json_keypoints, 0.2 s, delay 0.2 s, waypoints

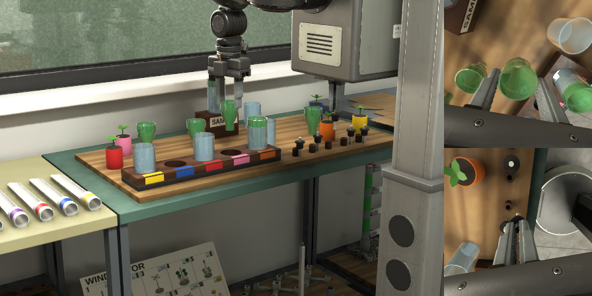R 361 -170 134, 0 0 -100, -95 -30 0, 6. L 534 51 145, 0 0 -100, -97 -26 0, 49. Base. Camera -857 985 518, 80 -52 -29, -55 -84 -1
{"right": {"points": [360.3, -170.6, 253.8, 373.1, -166.2, 133.8, 348.2, -174.1, 133.7]}, "left": {"points": [534.0, 51.0, 265.3, 501.1, 41.8, 145.1, 567.9, 59.6, 145.4]}, "base": [0.0, 0.0, 0.000]}

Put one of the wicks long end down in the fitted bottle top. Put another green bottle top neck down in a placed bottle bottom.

{"right": {"points": [393.8, -53.8, 315.1, 406.1, -49.4, 195.1, 381.1, -57.4, 195.1]}, "left": {"points": [454.2, 160.0, 321.2, 421.2, 150.9, 201.3, 486.6, 169.0, 201.1]}}
